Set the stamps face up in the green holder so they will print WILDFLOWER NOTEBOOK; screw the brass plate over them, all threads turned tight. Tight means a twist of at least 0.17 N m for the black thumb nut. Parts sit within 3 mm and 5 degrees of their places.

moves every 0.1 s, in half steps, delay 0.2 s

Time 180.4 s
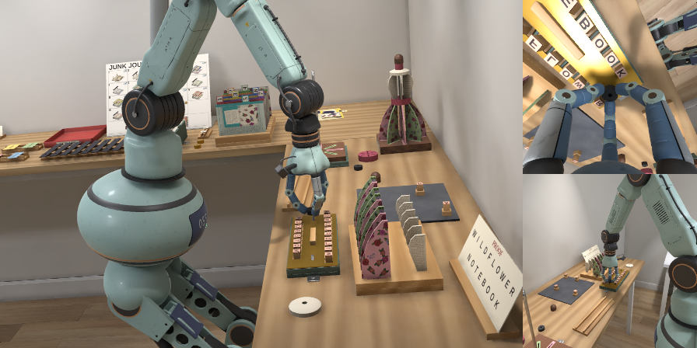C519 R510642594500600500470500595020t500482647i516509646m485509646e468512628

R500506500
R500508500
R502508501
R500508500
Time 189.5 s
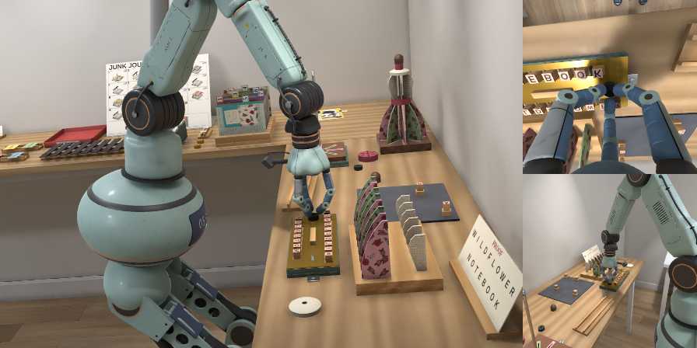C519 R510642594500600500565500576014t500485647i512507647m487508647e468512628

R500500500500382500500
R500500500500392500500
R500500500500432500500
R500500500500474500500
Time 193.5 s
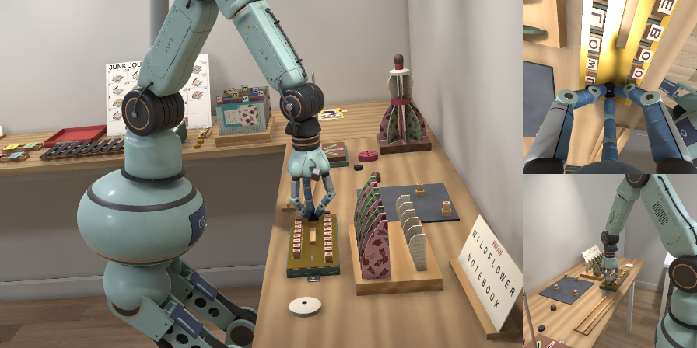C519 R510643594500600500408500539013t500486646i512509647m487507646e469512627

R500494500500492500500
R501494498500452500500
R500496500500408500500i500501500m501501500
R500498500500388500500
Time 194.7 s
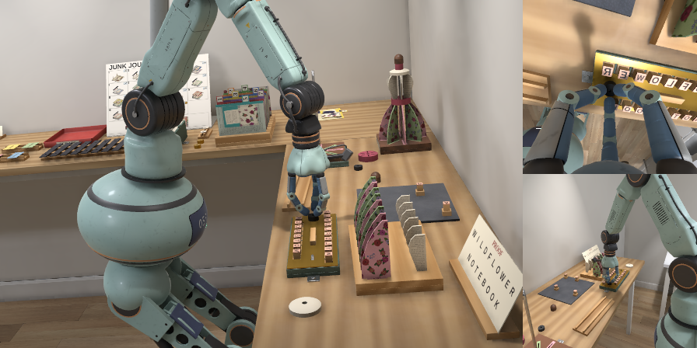C519 R510642594500600500460500409013t500485647i513507647m487507647e468512628

R500500500500380500500
R500500500500382500500
R500500500500382500500
R500500500500382500500
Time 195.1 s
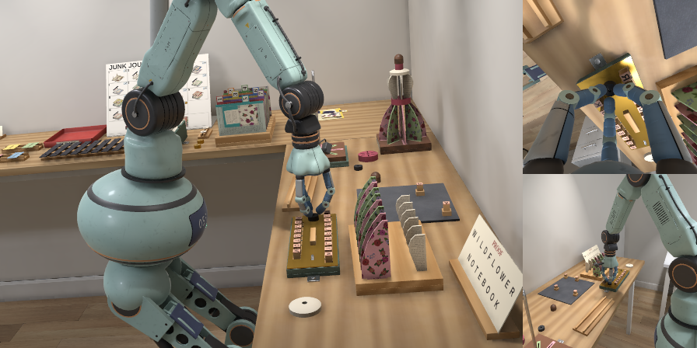C519 R510642594500600500554500416013t500485647i513507647m487507647e468512628

R500500500500380500500
R500502500500382500500
R500502500500384500500
R500500500500384500500
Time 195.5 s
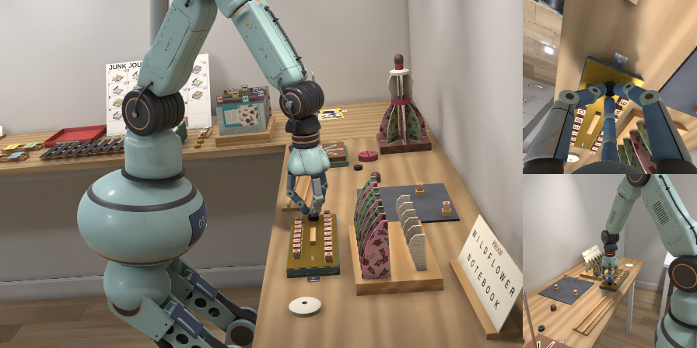C519 R510642594500600500599500488013t500485647i513507647m487507647e468512628

R500500500500384500500
R500500500500382500500
R500500500500382500500
R500500500500382500500
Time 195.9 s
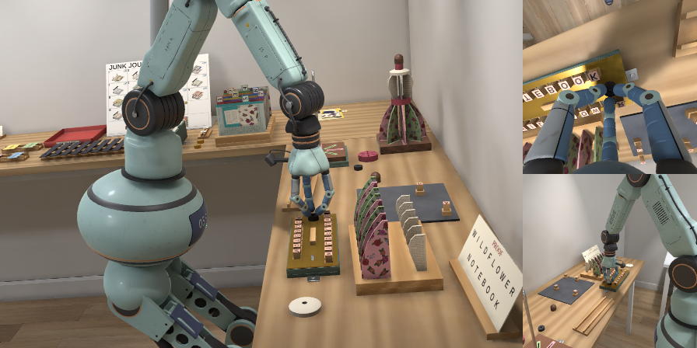C519 R510642594500600500573500568013t500485647i513507647m487507647e468512628

R500500500500384500500
R500500500501382498500
R500500500501390498500
R500500500500432500500
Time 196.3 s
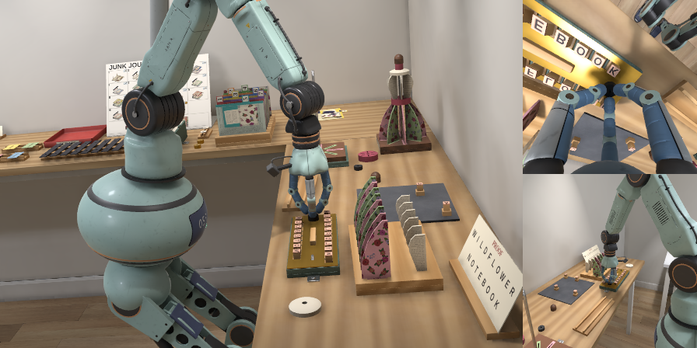C519 R510642594500600500505500600013t500485647i513507647m487507647e468512628

hold
R500500500500496500500
hold
hold
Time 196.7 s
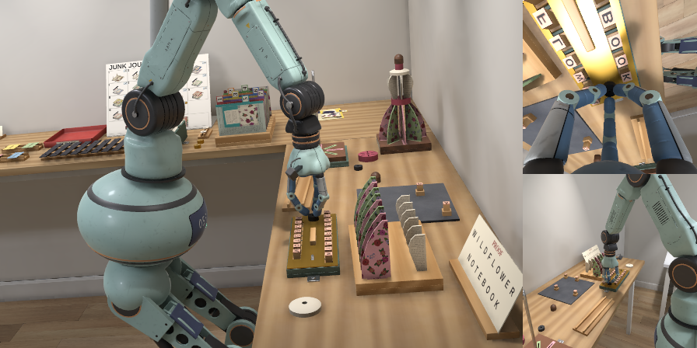C519 R510642594500600500445500583013t500485647i513507647m487507647e468512627

R500508500
R500514500500508500500
R500512500500550500500
R498508499500594500500t500500499m500501500
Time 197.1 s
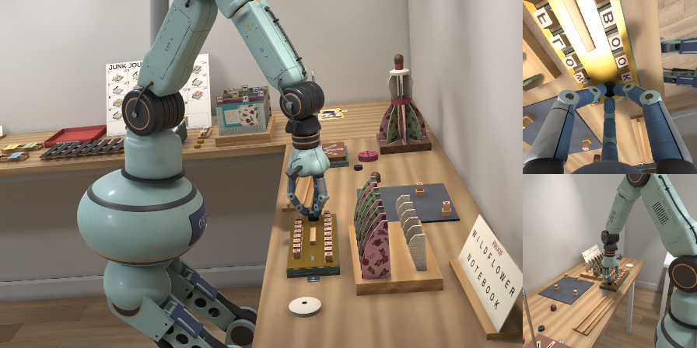C519 R510643594500600500445500583013t500485647i513507647m487507647e469512627

R498508499499614502500i499501500m499500500
R498508499499618502500
R500508500500620500500
R500508500500622500500
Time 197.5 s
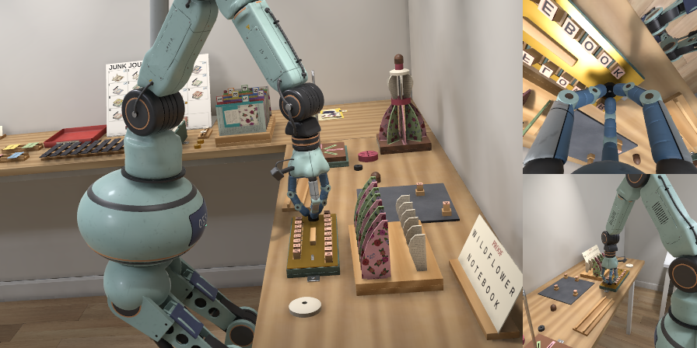C519 R510643594500600500487500599013t500486647i513507647m488508646e469512627

R498508499500620503500i498502500m499499501
R498508499500618503500
R500508500500618500500t500499500
R500508500500620500500
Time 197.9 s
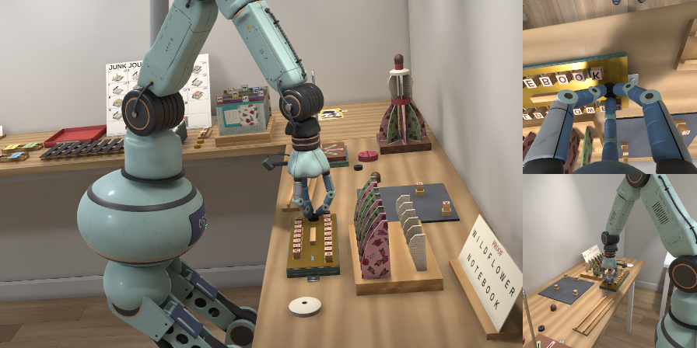C519 R510643594500600500575500566013t500486646i513507646m488508646e469512627

R498508499500618500500i498502500m498498501
R498508499502620501500t500500501m498498502
R498508499502620501500
R498508499502620501500
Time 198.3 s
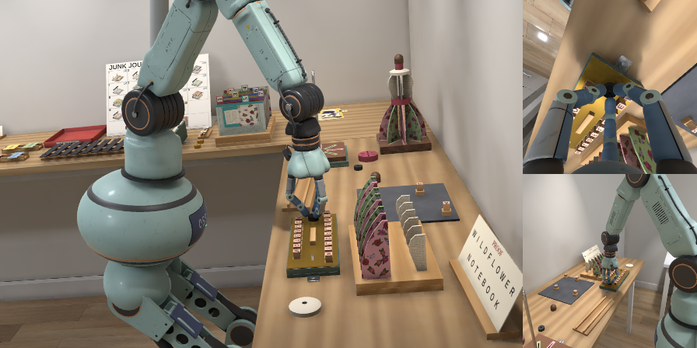C519 R510643594501600500599499485013t500485646i513507646m488508646e469512627

R499508502500620503500i498502500
R499508502502622501500m497499502
R499508502500622500500m496499502
R499510502500620500500
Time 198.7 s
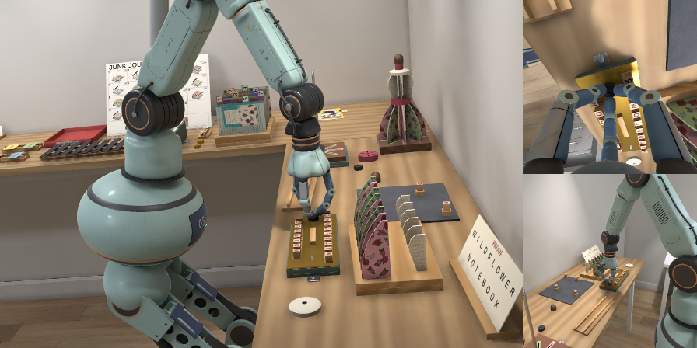C519 R510643594500600500552500414013t500485647i513508646m489507646e469512627

R499510502500620500500
R500508500502620501500i499500501
R500508500502618501500m495499502
R500510500500620500500
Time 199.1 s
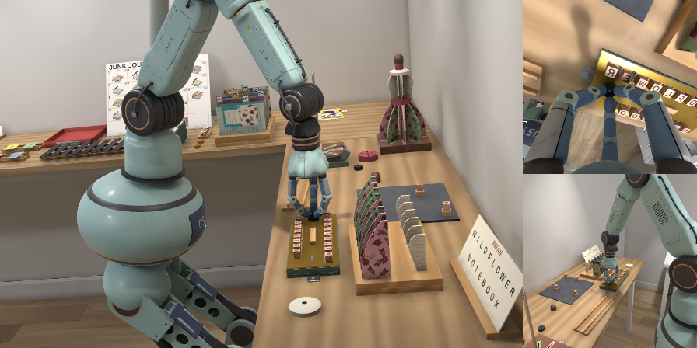C519 R510643594500600499466500406013t500485647i512508646m489507646e469512627

R500510503500618500500t500501499
R502510501500620500500i501500500m496500502
R502510501500620500500i502499500m496501502
R502510501500610500500
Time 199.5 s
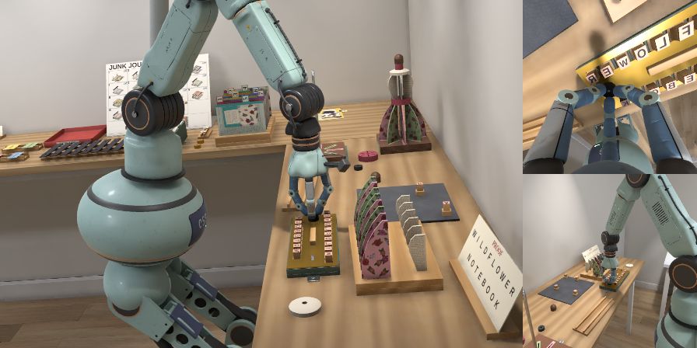C519 R510643594500600500406500465012t500485647i511508647m488506647e469512627

R500510500500570500500t500501500
R501508498500528500500i502499501m495500502
hold
Rm495500502
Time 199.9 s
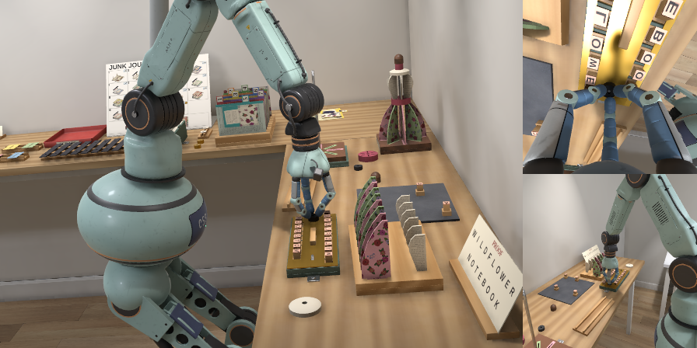C519 R510644594500600500407500537012t500485646i512508646m488507646e469512627

hold
R500500500i503498501
R500494500500492500500
R501494498500452500500t500499500i501499500m499500500
R501496498498408499500i499501499m503500498
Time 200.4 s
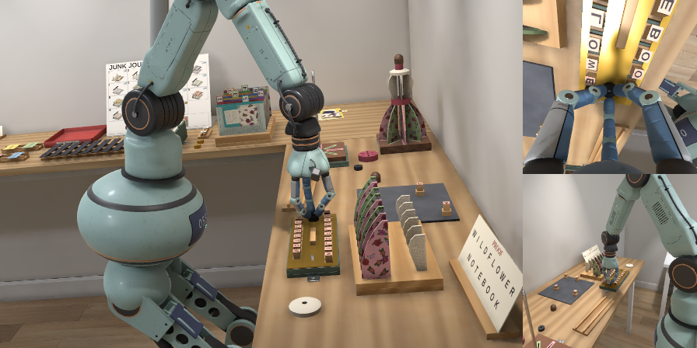C519 R510643594500600500408500538015t500486646i513507647m484507648e469512627

R500498500498386499500
R500498500500384500500m503500499
R500500500500382500500
R500502500500384500500
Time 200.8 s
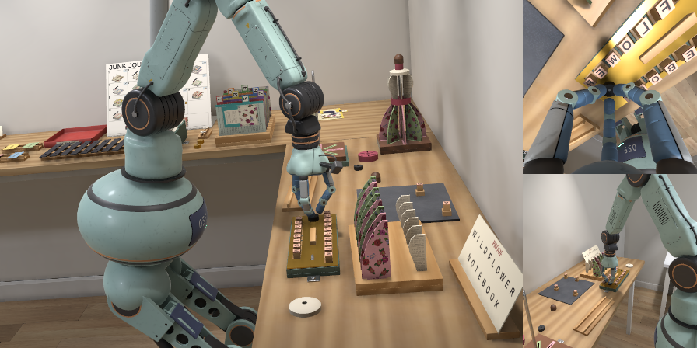C519 R510642594500600500401500483014t500485646i513507647m486507647e468512627

R500500500500382500500
R500500500500382500500
R500500500500380500500
R500500500500382500500
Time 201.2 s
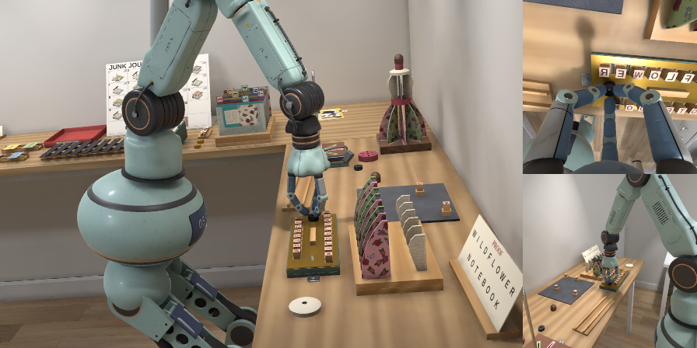C519 R510642594500600500449500414013t500485646i513507646m487507647e468512627

R500500500501384498500
R500500500500382500500
R500500500500380500500
R500500500500380500500
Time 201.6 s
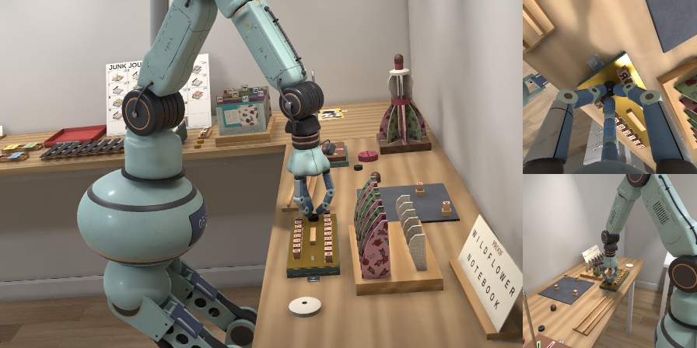C519 R510642594500600500544500410013t500485646i513507646m487507647e468512627

R500500500500382500500
R500500500500382500500
R500500500500382500500
R500500500500384500500
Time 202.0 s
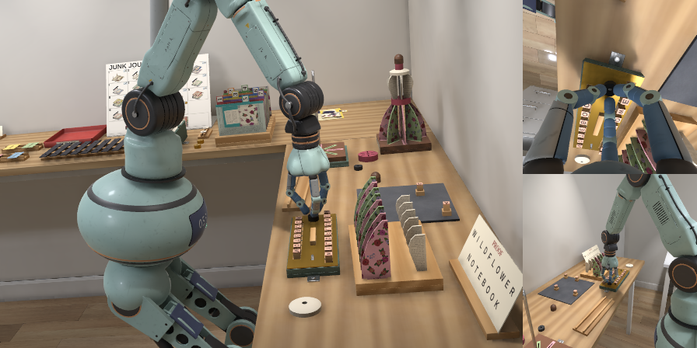C519 R510642594500600500594500466013t500485646i513507646m487507647e468512628

R500500500500382500500
R500500500500382500500
R500502500500384500500
R500500500500382500500
